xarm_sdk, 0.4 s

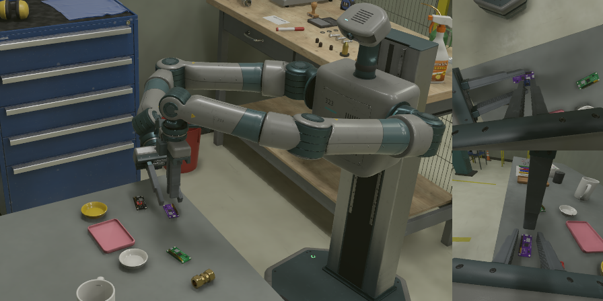R 699 -116 42, 29 83 -47, 94 -33 0, 42. L 704 -98 76, 2 -1 -100, 33 94 0, 13. Camera 1608 1085 1029, -59 -64 -48, -75 66 5
right.set_servo_cartesian([699.2, -115.7, 41.8, 179.8, -61.9, 71.0])
right.set_gripper_position(279)
left.set_servo_cartesian([704.4, -98.2, 76.5, -180.0, 1.1, 160.8])
left.set_gripper_position(86)

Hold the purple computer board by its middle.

right.set_servo_cartesian([699.5, -115.2, 34.0, 179.9, -61.9, 70.3])
right.set_gripper_position(252)
left.set_servo_cartesian([698.8, -114.1, 68.8, -180.0, 1.1, 160.3])
left.set_gripper_position(44)
